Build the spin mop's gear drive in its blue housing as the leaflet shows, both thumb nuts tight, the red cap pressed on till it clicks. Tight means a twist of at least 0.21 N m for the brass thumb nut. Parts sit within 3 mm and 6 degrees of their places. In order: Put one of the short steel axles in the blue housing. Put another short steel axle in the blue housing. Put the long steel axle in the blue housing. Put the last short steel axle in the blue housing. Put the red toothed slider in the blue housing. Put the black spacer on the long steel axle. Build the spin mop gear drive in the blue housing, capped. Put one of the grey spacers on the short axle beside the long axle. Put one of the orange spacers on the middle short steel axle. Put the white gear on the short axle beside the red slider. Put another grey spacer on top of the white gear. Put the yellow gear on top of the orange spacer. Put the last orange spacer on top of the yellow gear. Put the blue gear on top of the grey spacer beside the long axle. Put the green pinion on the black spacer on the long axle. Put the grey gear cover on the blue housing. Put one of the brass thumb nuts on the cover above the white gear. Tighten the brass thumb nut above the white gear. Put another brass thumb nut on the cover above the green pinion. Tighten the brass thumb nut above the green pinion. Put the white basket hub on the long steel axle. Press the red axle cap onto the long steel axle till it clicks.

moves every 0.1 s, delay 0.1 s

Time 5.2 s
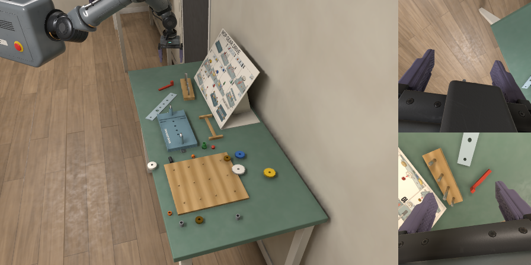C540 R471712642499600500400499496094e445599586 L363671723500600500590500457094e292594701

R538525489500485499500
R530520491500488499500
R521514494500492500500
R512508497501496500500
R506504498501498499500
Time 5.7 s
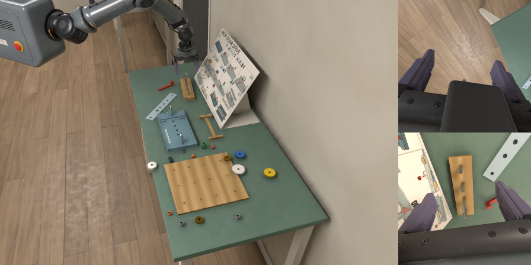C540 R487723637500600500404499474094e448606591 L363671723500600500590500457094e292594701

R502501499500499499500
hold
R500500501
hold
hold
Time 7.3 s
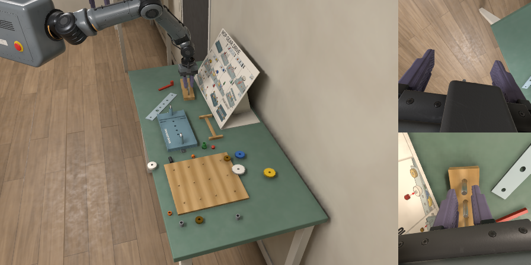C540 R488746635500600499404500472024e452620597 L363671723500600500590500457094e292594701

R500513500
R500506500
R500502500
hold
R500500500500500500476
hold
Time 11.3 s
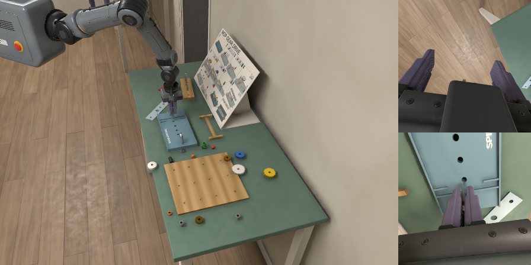C540 R470744578500600500404500472009e442609549 L363671723500600500590500457094e291594701

Re496511484 L500500500
Re496511485
Re496511486
Re496512486
R500500500e496512487
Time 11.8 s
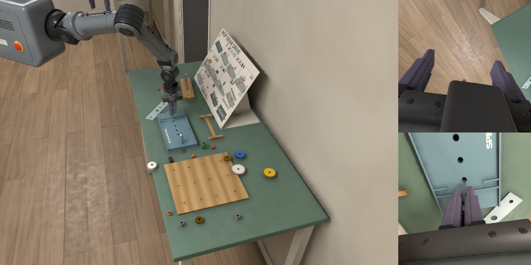C540 R470744578500600500404500472009e440616541 L363671723500600500590500457094e291594701

Re496511488
Re496512489
Re496511490
Re496512490
Re495512489
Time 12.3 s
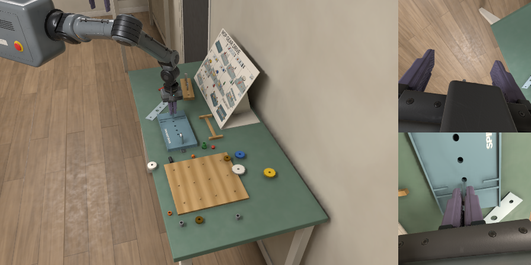C540 R470744577500600500404500472009e438622535 L363671723500600500590500457094e291594701

Re496513491
Re496513491
Re496513492
Re495513491
Re496514493
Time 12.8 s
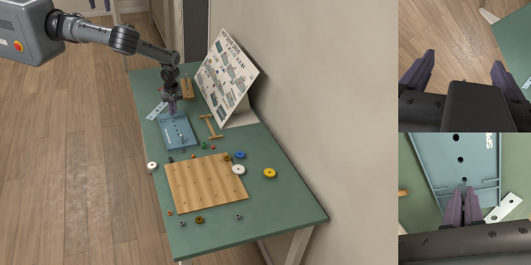C540 R470744578500600500404500472009e435630530 L363671723500600500590500457094e291594701

Re495514492
Re496515494
Re495516493
Re495516493
Re496514495
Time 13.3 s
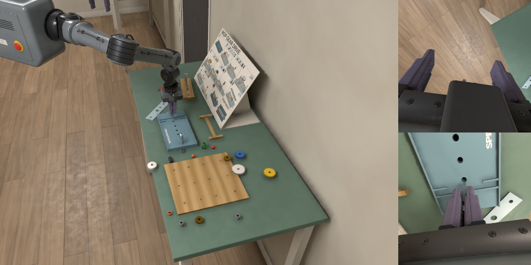C540 R470744578500600500404500472009e432638526 L363671723500600500590500457094e291594701

hold
hold
hold
hold
R501501499
R501503498
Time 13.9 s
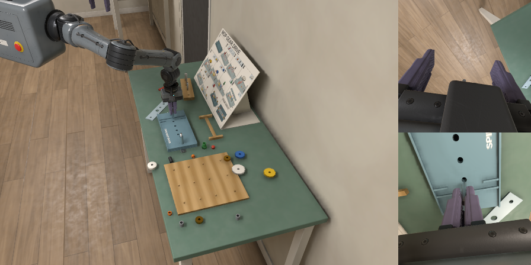C540 R470744577500600500404500472009e432639526 L363671723500600500590500457094e292594701

R500504498
R500504499
R501505499
R500505499
R500504499
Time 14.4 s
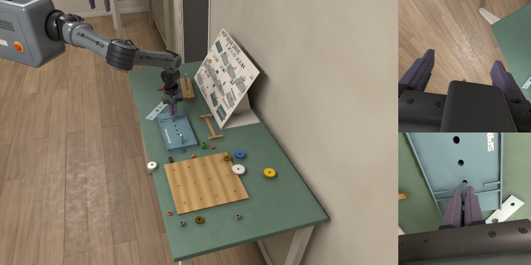C540 R470746577500600500404500472009e433640526 L363671723500600500590500457094e292594701

R500504500
R500504500
R500505500
R500505500
R500504500
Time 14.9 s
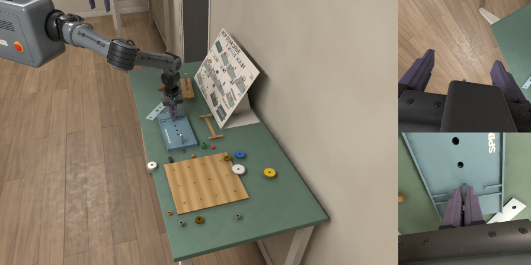C540 R470749576500600500404500472009e433640527 L363671723500600500590500457094e292594701

R500504500
R500504500
R500503500
hold
hold
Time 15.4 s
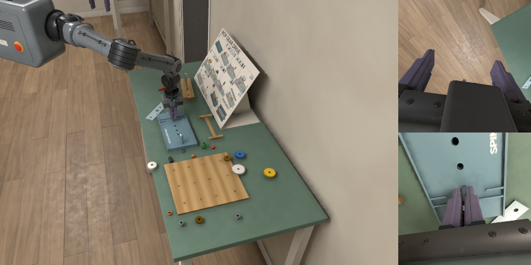C540 R470751576500600500404500472009e434640528 L363671723500600500590500457094e292594701

R500501500500500500510
hold
hold
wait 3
R500497500
R500488500
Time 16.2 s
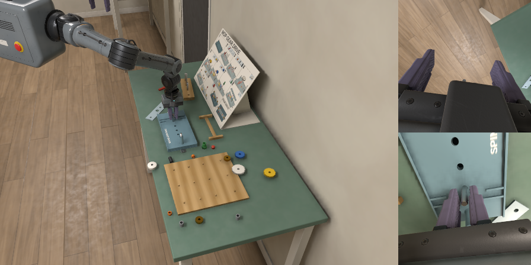C540 R470751576500600500404500472019e434640528 L363671723500600500590500457094e292594701

R500477501
R501464504e492499490
R503457510500500500505e495494495
R506462523e508491509
R508473536e519497520
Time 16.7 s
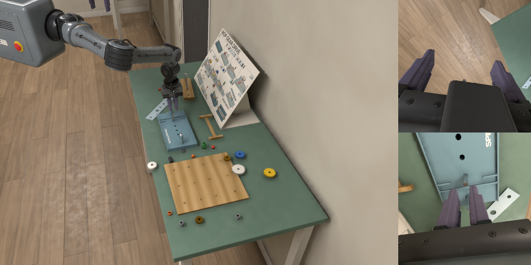C540 R471734580500600500404500472019e432637526 L363671723500600500590500457094e291594701

R510489546e526504531
R511501550
R511506550
R511507550
R511508549
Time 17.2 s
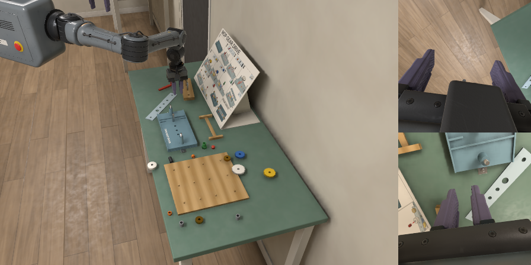C540 R477731606500600500404500472024e447640547 L363671723500600500590500457094e292594701

R511508549
R511508549
R511508549
R511507548e510505549
R510507544
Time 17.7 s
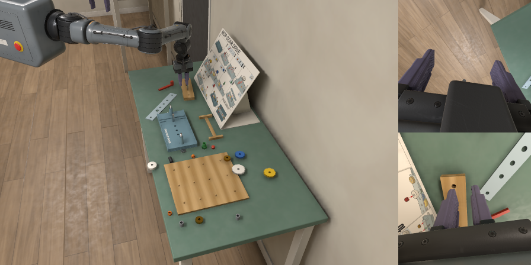C540 R483735633500600500404499472024e455644573 L363671723500600500590500457094e292594701

R508505534
R505504523
R503502513
R502501506
hold
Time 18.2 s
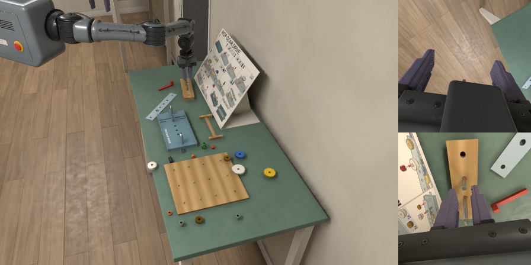C540 R486738647500600500404500472024e455646586 L363671723500600500590500457094e292594701

hold
hold
R499510500
R499521500
R499526499
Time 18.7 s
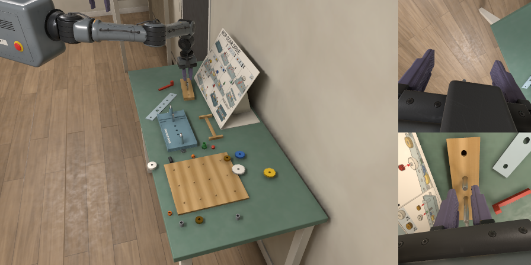C540 R486742647500600500404500472024e455647587 L363671723500600500590500457094e292594701

R500525499
R500517500
R500508500
R500503500
R500501500
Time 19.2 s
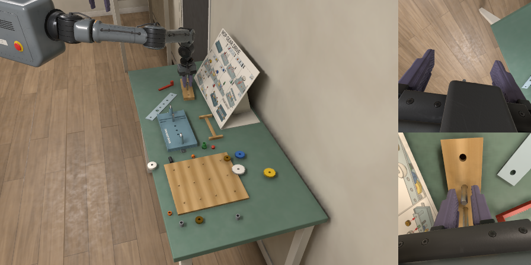C540 R486750647500600500404500472024e454650588 L363671723500600500590500457094e292594701

hold
R500499500500500500476
hold
R500500500
hold
hold
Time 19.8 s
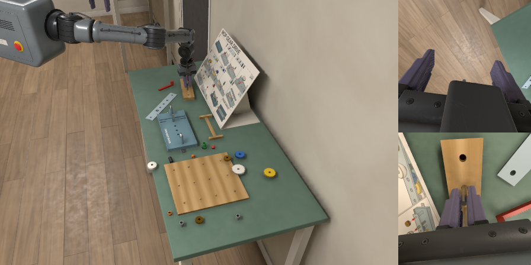C540 R486750647500600500404500472009e454650589 L363671723500600500590500457094e292594701

hold
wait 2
R500491499
R499480496
R498470485
R496467472
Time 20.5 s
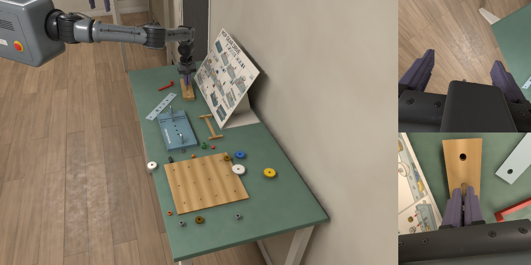C540 R485744646500600500404500472009e455647583 L363671723500600500590500457094e291594701

R494476460
R492487452
R491494449
R491495449
R491494449
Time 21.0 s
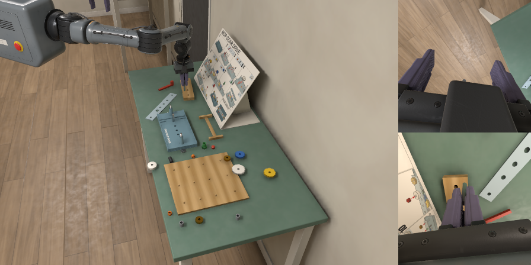C540 R482734621500600500404500472009e451642557 L363671723500600500590500457094e291594701

R491494449
R491495449e478494457 Le499500500
R492494449e476496458
R491495449e474490462
R491496449e474480467
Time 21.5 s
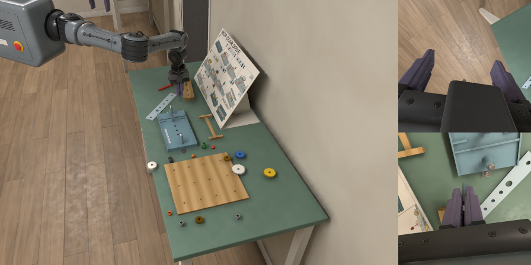C540 R477731593500600500404500472009e438637533 L363671723500600500590500457094e291594701

R492500450e474478471
R493506454
R495516465
R497525477
R498527488
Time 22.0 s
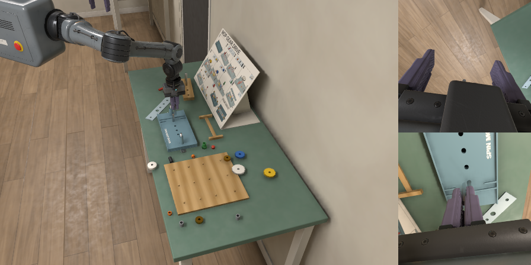C540 R473735569500600500404500472009e429630523 L363671723500600500590500457094e291594701

R499524496
R500516499
R500508500
hold
hold
